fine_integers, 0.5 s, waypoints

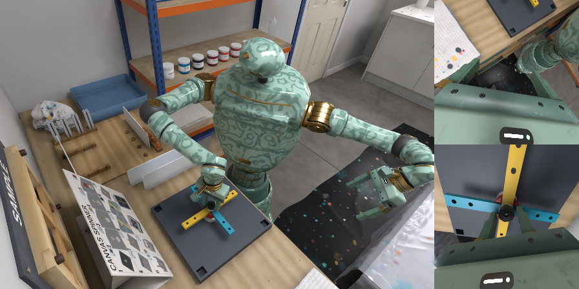R 463 -33 110, -1 -1 -100, -9 -100 1, 42. L 361 411 274, 15 -54 -83, -96 -27 1, 110. Base. Camera 977 171 934, -68 -26 -68, -39 92 4
46265,-3254,11005,31311,-1414,-126,4170,36078,41119,27405,21551,-16256,6541,11000,0,0,0

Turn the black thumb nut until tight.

46314,-3292,11035,27856,14433,-93,4170,36075,41130,27397,21552,-16259,6544,11000,1,2,-1
